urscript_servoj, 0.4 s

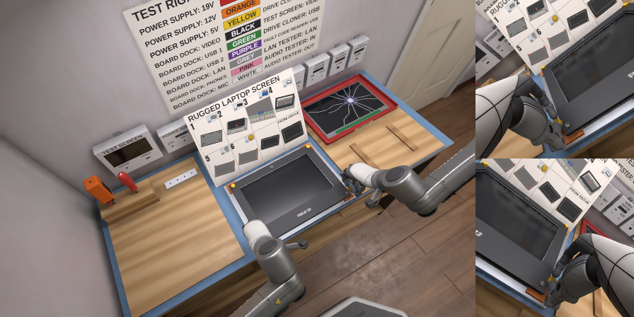R joints 78 59 -105 132 27 -71 111, 557 -149 854, 0 0 -100, 100 0 0, 0, tips 18 40 123, 19 64 124, 7 48 71, -11 45 63. L joints 46 61 -67 133 26 -81 84, 557 203 854, 0 0 -100, -100 -1 0, 1, tips 18 -39 122, 19 -63 123, 7 -48 70, -11 -46 62. Torso joints 681. Base. Camera 339 298 1726, 51 -17 -85, -46 -88 -10
servoj([1.3613, 1.0280, -1.8272, 2.3113, 0.4684, -1.2385, 1.9299]) # right
rq_move(255) # right
set_thumb([0.018, 0.040, 0.123]) # right
set_index([0.019, 0.064, 0.124]) # right
set_middle([0.007, 0.048, 0.071]) # right
set_ring([-0.011, 0.045, 0.063]) # right
servoj([0.7947, 1.0643, -1.1683, 2.3238, 0.4582, -1.4101, 1.4744]) # left
rq_move(254) # left
set_thumb([0.018, -0.039, 0.122]) # left
set_index([0.019, -0.063, 0.123]) # left
set_middle([0.007, -0.048, 0.070]) # left
set_ring([-0.011, -0.046, 0.062]) # left
set_torso([0.681])
set_base([0.000, 0.000, 0.0000])

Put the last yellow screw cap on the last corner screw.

servoj([1.3749, 1.0253, -1.8212, 2.3033, 0.5250, -1.2205, 1.9098]) # right
set_thumb([0.018, 0.045, 0.121]) # right
set_index([0.020, 0.059, 0.122]) # right
servoj([0.8133, 1.0587, -1.1625, 2.3128, 0.5159, -1.4164, 1.4623]) # left
rq_move(255) # left
set_thumb([0.018, -0.045, 0.120]) # left
set_index([0.020, -0.059, 0.122]) # left
set_middle([0.007, -0.048, 0.071]) # left
set_base([0.000, 0.000, 0.0001])
